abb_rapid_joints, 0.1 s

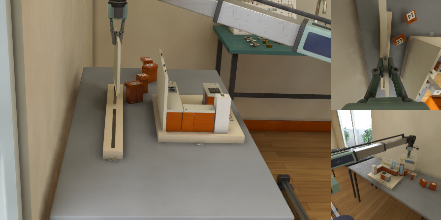R joints 23 101 256 255 0 -101 62, 925 -380 224, 0 0 -100, -100 -8 0, 10. Torso joints 662. Camera 896 1551 717, -8 -93 -37, -100 6 5
MoveAbsJ [23.4,101.0,256.0,255.5,-0.3,-101.0,61.9], vmax, fine, tool0;
g_MoveTo 9.6;
Set_torso [662.4];

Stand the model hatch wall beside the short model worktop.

MoveAbsJ [19.9,103.6,244.7,244.2,-0.9,-104.0,55.7], vmax, fine, tool0;
g_MoveTo 0.0;
